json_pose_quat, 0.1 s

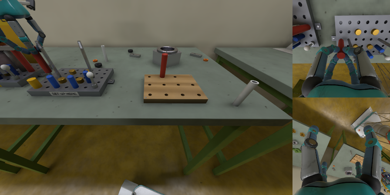R 313 -440 1195, 0 -1 -100, 0 100 -1, 126, tips 0 -73 123, 72 0 123, 0 72 123, -72 0 123. L 360 466 941, 1 0 -100, 88 -47 0, 14, tips 0 14 123, 14 0 123, 0 -14 123, -13 0 123. Base. Camera 157 26 1029, 71 23 -66, 31 -95 0
{"right": {"position": [0.313, -0.440, 1.195], "rotation": [0.002, -0.001, -1.000, 0.006], "gripper": 0.126, "thumb": [0.000, -0.073, 0.123], "index": [0.072, 0.000, 0.123], "middle": [0.000, 0.072, 0.123], "ring": [-0.072, 0.000, 0.123]}, "left": {"position": [0.360, 0.466, 0.941], "rotation": [0.000, -0.858, -0.514, -0.003], "gripper": 0.014, "thumb": [0.000, 0.014, 0.123], "index": [0.014, 0.000, 0.123], "middle": [0.000, -0.014, 0.123], "ring": [-0.013, 0.000, 0.123]}, "base": [0.000, 0.000, 0.000]}

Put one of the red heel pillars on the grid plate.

{"right": {"position": [0.312, -0.440, 1.195]}, "left": {"position": [0.361, 0.466, 0.937], "gripper": 0.000, "thumb": [0.000, 0.000, 0.116], "index": [-0.006, 0.001, 0.111], "middle": [0.001, 0.005, 0.112], "ring": [0.006, 0.001, 0.112]}}
